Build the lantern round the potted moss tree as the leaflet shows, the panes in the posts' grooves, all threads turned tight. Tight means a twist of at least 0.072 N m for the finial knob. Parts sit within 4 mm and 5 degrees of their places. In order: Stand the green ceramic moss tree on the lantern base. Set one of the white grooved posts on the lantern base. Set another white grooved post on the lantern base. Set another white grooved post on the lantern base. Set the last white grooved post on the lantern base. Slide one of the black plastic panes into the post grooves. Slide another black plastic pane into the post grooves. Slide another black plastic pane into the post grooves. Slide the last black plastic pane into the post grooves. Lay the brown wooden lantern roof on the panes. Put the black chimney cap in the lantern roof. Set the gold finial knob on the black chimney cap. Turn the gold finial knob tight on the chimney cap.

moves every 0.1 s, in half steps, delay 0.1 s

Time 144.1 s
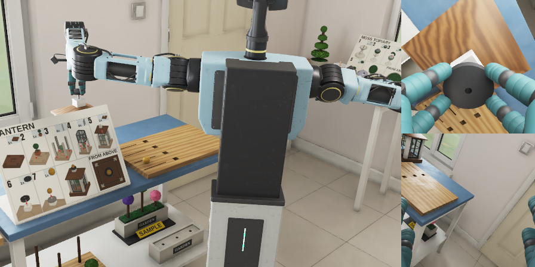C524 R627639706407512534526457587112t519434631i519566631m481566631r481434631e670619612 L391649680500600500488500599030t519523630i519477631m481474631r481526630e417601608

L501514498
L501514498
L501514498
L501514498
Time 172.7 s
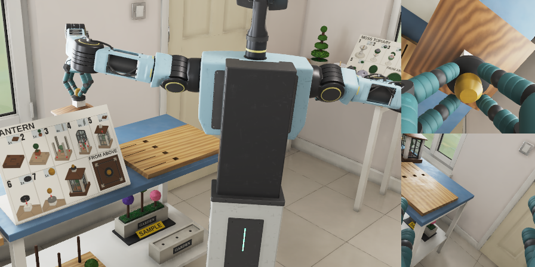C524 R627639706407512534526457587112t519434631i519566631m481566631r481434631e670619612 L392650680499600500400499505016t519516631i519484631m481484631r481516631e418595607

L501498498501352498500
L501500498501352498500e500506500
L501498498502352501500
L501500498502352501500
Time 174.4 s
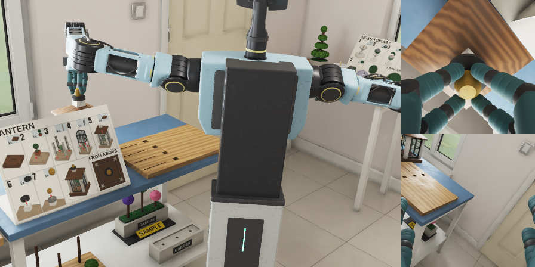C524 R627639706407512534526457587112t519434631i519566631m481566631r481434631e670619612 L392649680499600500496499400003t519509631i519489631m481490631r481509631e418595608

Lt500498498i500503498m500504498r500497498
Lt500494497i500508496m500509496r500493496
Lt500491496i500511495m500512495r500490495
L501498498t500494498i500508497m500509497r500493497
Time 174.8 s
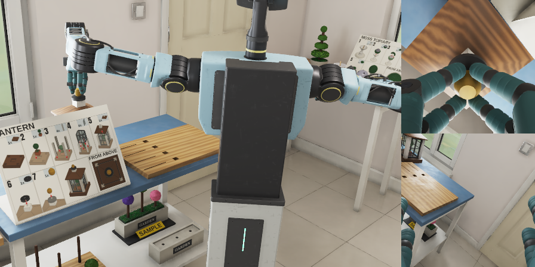C524 R627639706407512534526457587112t519434631i519566631m481566631r481434631e670619612 L392649680499600499496499400001t519508630i519491630m481492630r481507630e418595608

Li500508497m500508497r500493497
hold
Lt499495498m500508496r500492496
Li500508496
Li500509496r500491496
Lm500509496
hold
L501500498t499494498
L501504498i500510496r500490496
Lm500510496
L501506496501524498500
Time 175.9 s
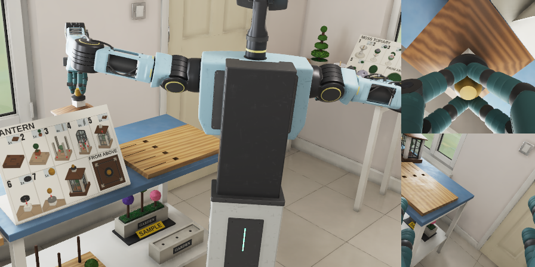C524 R627639706407512534526457587112t519434631i519566631m481566631r481434631e670619612 L392649680499600500496500400000t519505630i519492630m481494630r481506630e418595608

L501508498501568498500t500493497i500511495m500511495r500489495
L499510497500608500500m500510495
L499508497500634500500i500512495
L501504498500644500500r500491496
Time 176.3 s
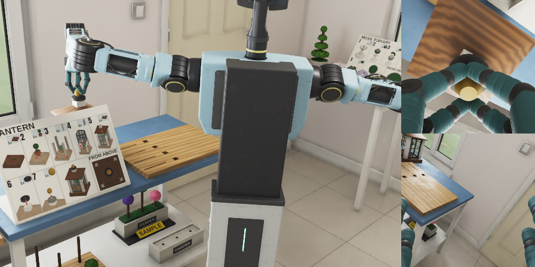C524 R627639706407512534526457587112t519434631i519566631m481566631r481434631e670619612 L392649680500600500452500413000t520504630i519493630m481497629r481504629e418595608

L501504498498648499500t499494497
L499504497498650499500
L499506497500650500500
L499506497500650500500
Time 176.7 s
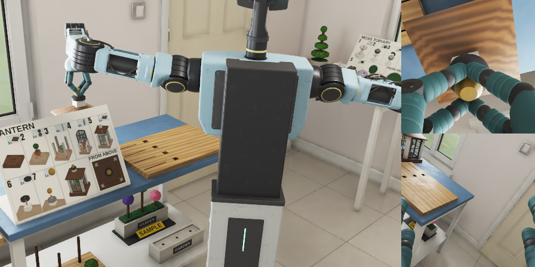C524 R627639706407512534526457587112t519434631i519566631m481566631r481434631e670619612 L392649680500600500403500476000t520505630i519493630m481497629r481504630e418595608

L499504497500650500500
L499506497499650502500
L499506497500650500500
L499506497500650500500
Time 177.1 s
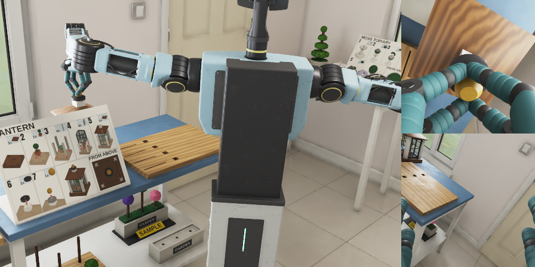C524 R627639706407512534526457587112t519434631i519566631m481566631r481434631e670619612 L392649680500600500416500555000t520505630i519493630m481497629r481504630e418595608

L499506497498648499500
L499506497500648500500
L498506499500648500500
L498506499500650500500
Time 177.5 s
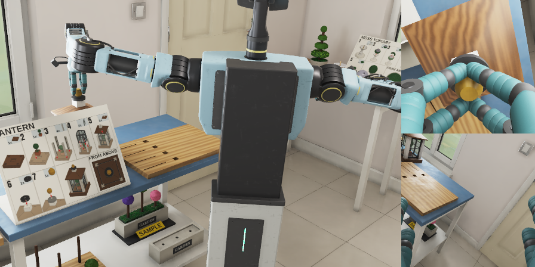C524 R627639706407512534526457587112t519434631i519566631m481566631r481434631e670619612 L392649680500600500483500598000t520505630i519493630m481497629r481504630e418595608

L498506499500650500500
L498504499500650500500
L499504497500650500500
L501504498500650500500
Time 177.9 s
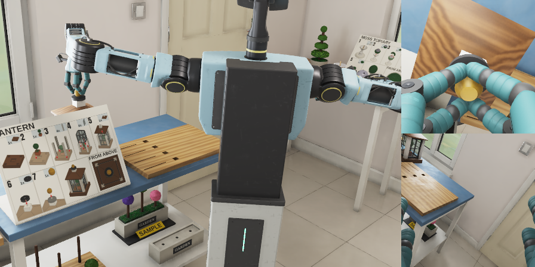C524 R627639706407512534526457587112t519434631i519566631m481566631r481434631e670619612 L392650680500600500561500580000t520505630i519493630m481497629r481504630e418595608

L501504498498650499500
L500504500498650499500
L500504500498650499500
L501502498500650500500
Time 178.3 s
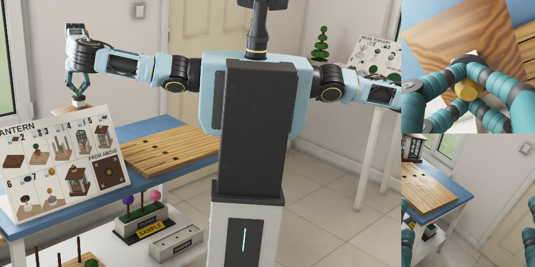C524 R627639706407512534526457587112t519434631i519566631m481566631r481434631e670619612 L392650680499600500600501509000t520505630i519493630m481497629r481504630e418596608

L501502498500648500500
L499502497500648500500
L501502498498650499500
L501502498498626499500
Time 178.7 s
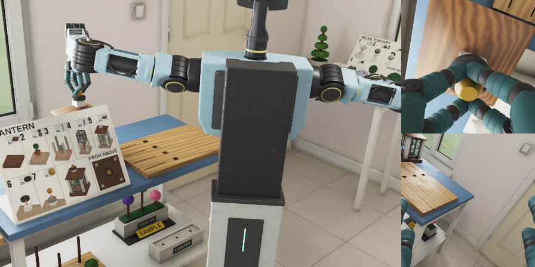C524 R627639706407512534526457587112t519434631i519566631m481566631r481434631e670619612 L392650680499600500575501434000t520505630i519493630m481497629r481504630e418595607

L501502498498582499500
hold
hold
hold
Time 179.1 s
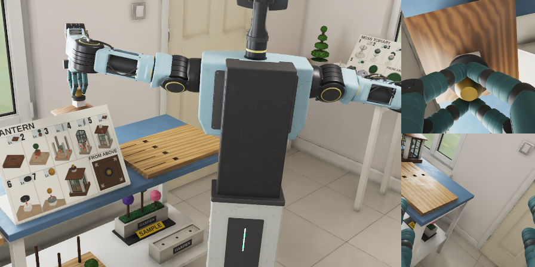C524 R627639706407512534526457587112t519434631i519566631m481566631r481434631e670619612 L392650680499600500547500412000t520505630i519493630m481497629r481504630e418596608

hold
L501500498
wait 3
Li500511495
Lt499497498i500508496m500505497r500494496
Lt499504500i500499499m500495500r500504499
Lt499510501i500492501m500487502r500512501
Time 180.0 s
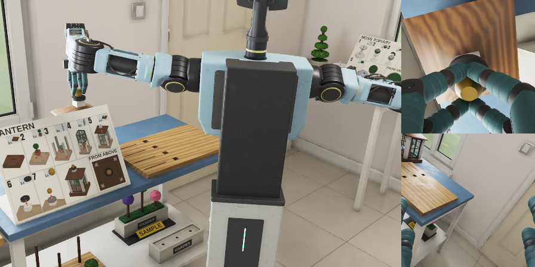C524 R627639706407512534526457587112t519434631i519566631m481566631r481434631e670619612 L392650680500600500547500412000t520505630i519493630m481497629r481504629e418596608

Lt499511501i500490501m500485502r500514502
Lt499511501i500491501m500485502r500514502
Lt499508501i500496501m500493501r500512502
Lm500498500
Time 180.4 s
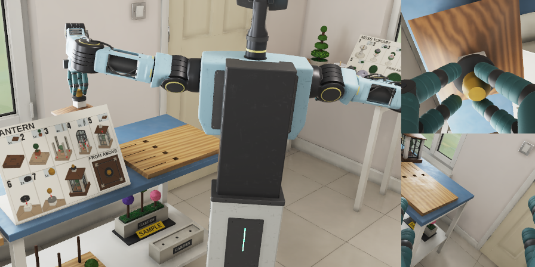C524 R627639706407512534526457587112t519434631i519566631m481566631r481434631e670619612 L392649680500600500547500412016t519516630i519484631m481482631r481515630e418596608

Lt499500500i500502499m500502499r500501500
Lt500494498i500508497m500508497r500490497
Lt500498500i500501500m500501500r500498500
Lt500499500i500502500m500501500r500498500
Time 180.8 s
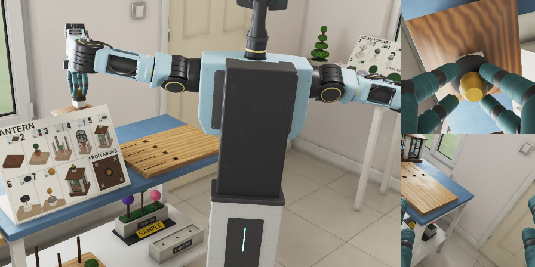C524 R627639706407512534526457587112t519434631i519566631m481566631r481434631e670619612 L392650680500600500547500412013t518516630i519487630m481485629r481516630e418596608

L499498497500496500500t500497499i500505498m500505499r500495498
L501500498500464500500t500493498i500510496m500511497r500489496
L501502498502420501500t500500501i500496501m500499501r500500501
L501502498502382501500t500501501i500499501m500498501r500501501
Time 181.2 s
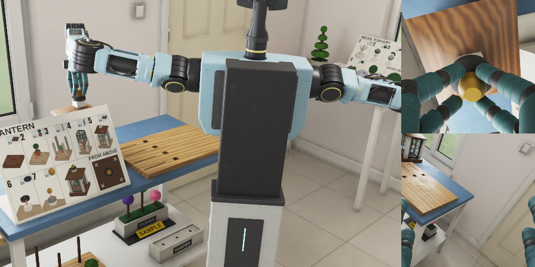C524 R627639706407512534526457587112t519434631i519566631m481566631r481434631e670619612 L392650680500600499555500416004t518512629i519492628m481490628r481511629e418596608

L501500498502362501500t500498500i500500501m500501500r500497500
L501500498500354500500t500498499i500501499m500502499r500497499
L501498498500352500500t500499500i500499500m500501500r500499500
L501498498502352501500i500500501
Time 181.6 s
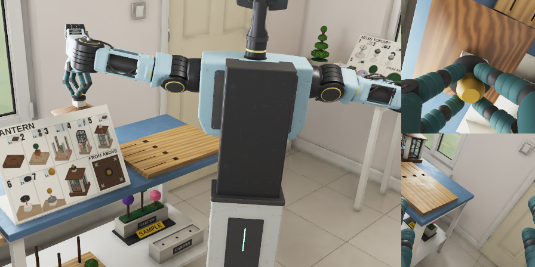C524 R627639706407512534526457587112t519434631i519566631m481566631r481434631e670619612 L392650680500600500597500476006t519512630i519490629m481490629r481510629e418595608

L501498498502352501500t500502500i500497501m500497501r500503501
L501500498502352501500i500497501m500497501r500503501
L501500498502352501500t500500501i500500501m500498501r500502501
L501500498500352500500t500502501i500496501m500496501r500504501e500504500
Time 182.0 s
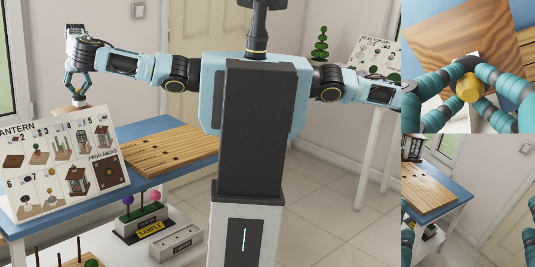C524 R627639706407512534526457587112t519434631i519566631m481566631r481434631e670619612 L392650680500600500583500555010t519514630i519488630m481487630r481512630e418594608

L501500498500352500500r500504501
L501498498500352500500
L501498498500352500500
L501498496500352500500
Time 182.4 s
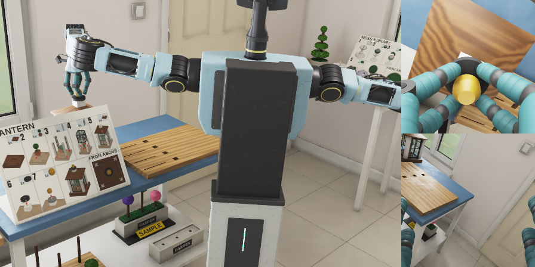C524 R627639706407512534526457587112t519434631i519566631m481566631r481434631e670619612 L392650680500600500516500599015t519516631i519485631m481484631r481516631e418594608

L501500496500352500500
L501500498502352501500
L501498498500352500500
L501498498500352500500
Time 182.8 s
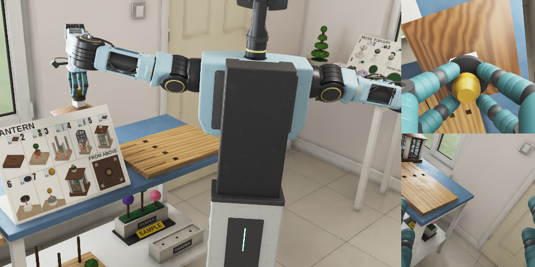C524 R627639706407512534526457587112t519434631i519566631m481566631r481434631e670619612 L392650680500600500439500579015t519516631i519484631m481484631r481516631e418593608

L501498498500354500500e499504502
L501500498500354500500
L501500498500352500500
L501498498500352500500
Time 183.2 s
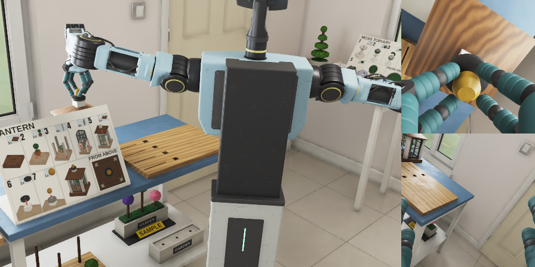C524 R627639706407512534526457587112t519434631i519566631m481566631r481434631e670619612 L392650680500600500400500509015t519516631i519484631m481484631r481516631e418593608

L499498496500352500500
L501498496500352500500
L501498498502352501500
L501500498502352501500
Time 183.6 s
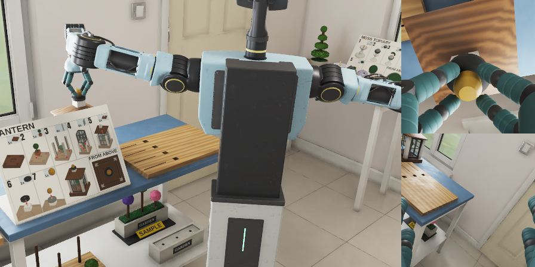C524 R627639706407512534526457587112t519434631i519566631m481566631r481434631e670619612 L392650680500600500426500433015t519516631i519484631m481484631r481516631e418591608

L501498498500356500500
L501496498500390500500
L501490498501434498500
hold
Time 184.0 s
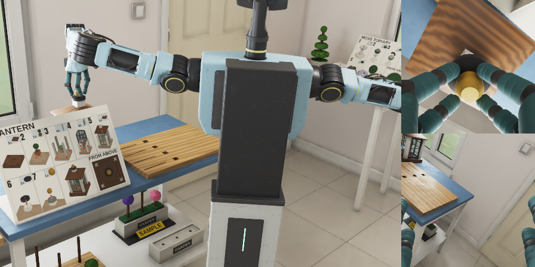C524 R627639706407512534526457587112t519434631i519566631m481566631r481434631e670619612 L392650680500600500489500401015t519516631i519484631m481484631r481516631e419590608

hold
L501496496500498500500
Lt500496500i500504500m500503500r500496500
Lt500495500i500505500m500504500r500495500
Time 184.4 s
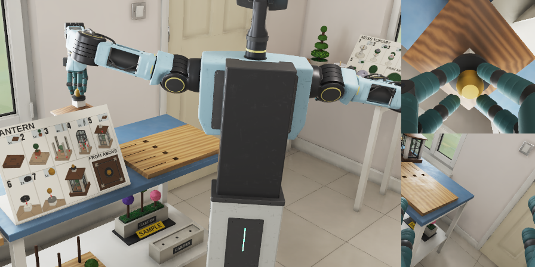C524 R627639706407512534526457587112t519434631i519566631m481566631r481434631e670619612 L392649680500600500496500400014t519515631i519485631m481484631r481516631e419590608

Lt500495500i500505500r500495500
Lt500495500i500505500m500504500r500495500
Lt500495500i500505500m500504500r500495500
Lt500499500i500505500m500504500r500495500
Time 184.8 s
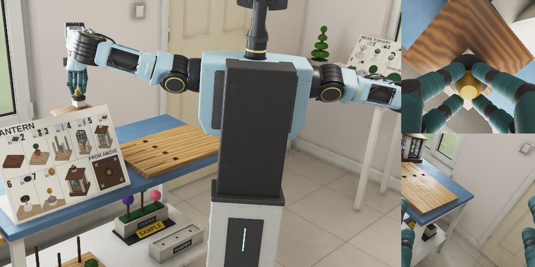C524 R627639706407512534526457587112t519434631i519566631m481566631r481434631e670619612 L392649680500600500496500400002t519509632i519491631m481489631r481510631e419590608

Li500501500m500504501r500499500
Lt500497499i500503499m500501500r500497499
Lt500493497i500507496m500505497r500492496
L499500497t500491497i500510496m500507496r500489495
Lt500493497i500509496m500508496
hold
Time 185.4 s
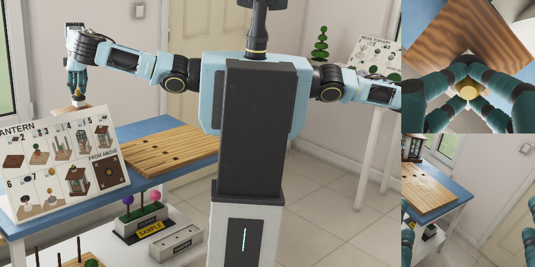C524 R627639706407512534526457587112t519434631i519566631m481566631r481434631e670619612 L392649680500600500496500400000t519506630i519493631m481492630r481507630e419590608

Li500509496
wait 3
L501500498
L501504498
L501506498
L501506498500516500500
L501508498500560500500t500495498i500510496m500507497r500491496
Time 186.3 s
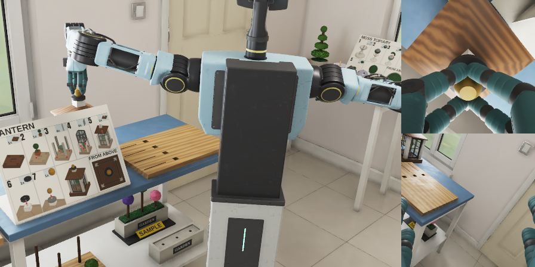C524 R627639706407512534526457587112t519434631i519566631m481566631r481434631e670619612 L392649680500600500495500400000t519506630i519493630m481493630r481507630e419590608

L501508498500602500500t500494497i500511495m500509496r500490495
L501506498500632500500t499493497i500512495m500510496r500489495
L499504497500644500500
L498504499500648500500
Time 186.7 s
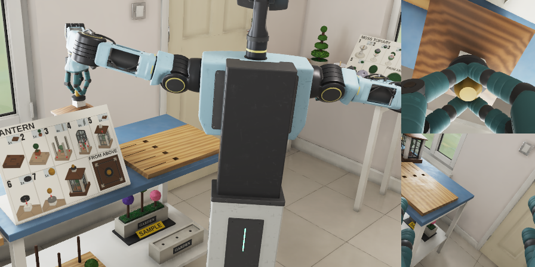C524 R627639706407512534526457587112t519434631i519566631m481566631r481434631e670619612 L392649680500600500438500422000t519506630i519494630m481493630r481506630e419591608

L499504497500648500500
L501506498500648500500t500493497
L501506498500650500500
L501506498500650500500
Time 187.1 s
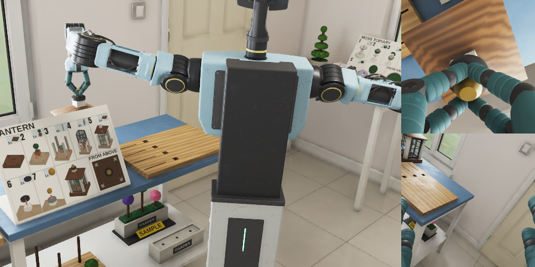C524 R627639706407512534526457587112t519434631i519566631m481566631r481434631e670619612 L392649680500600500400500492000t519506630i519494630m481494630r481506630e418591608

L498506499500650500500
L499506497500648500500
L499506497500648500500
L501506498500650500500
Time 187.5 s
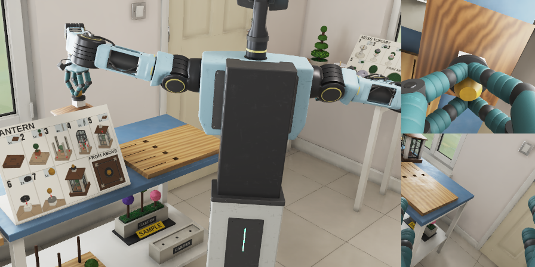C524 R627639706407512534526457587112t519434631i519566631m481566631r481434631e670619612 L392650680500600500426500567000t519505630i519494630m481494630r481506630e418592608

L500506500500650500500
L500506500500650500500
L498506499500650500500
L499506497500650500500
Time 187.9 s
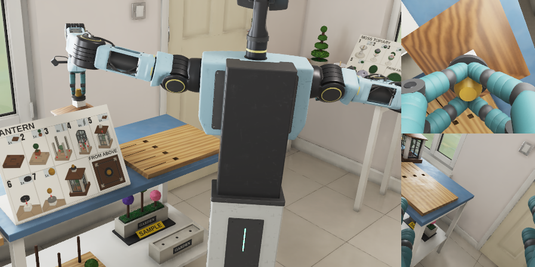C524 R627639706407512534526457587112t519434631i519566631m481566631r481434631e670619612 L392650680500600500500500600000t519505630i519494630m481494630r481506630e418593608

L499504497500648500500
L499504497500648500500i500512494
L499504497500648500500
L499504497500650500500
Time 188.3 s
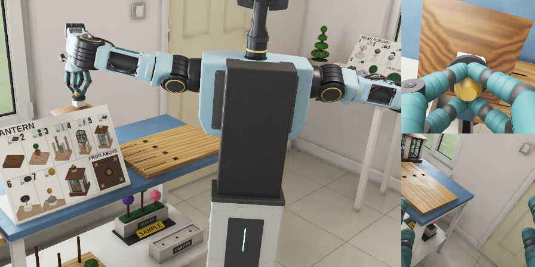C524 R627639706407512534526457587112t519434631i519566631m481566631r481434631e670619612 L392650680500600500573500569000t519505630i519494630m481494630r481506630e418593608

L499504497500650500500
L499504497500650500500
L501502498498650499500
L501502498498650499500
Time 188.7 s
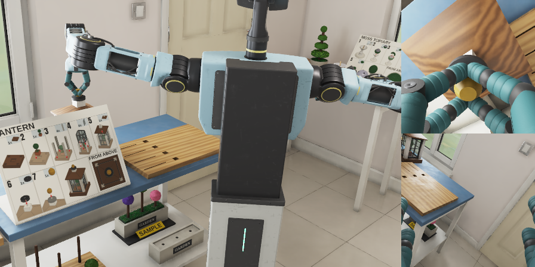C524 R627639706407512534526457587112t519434631i519566631m481566631r481434631e670619612 L392650680500600500600500493000t519505630i519494630m481494630r481506630e418593608

L500504500498648499500
L498504499501648498500
L499502497501632498500
L501502498500590500500
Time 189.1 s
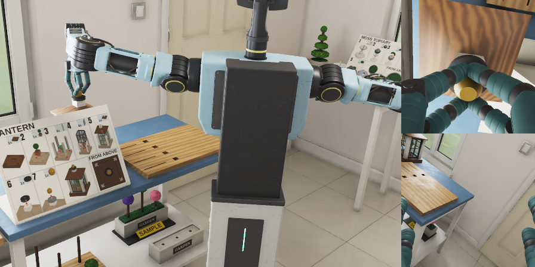C524 R627639706407512534526457587112t519434631i519566631m481566631r481434631e670619612 L392650680500600500564500423000t519505630i519494630m481494630r481506630e418594608

L501502498500548500500
hold
hold
hold
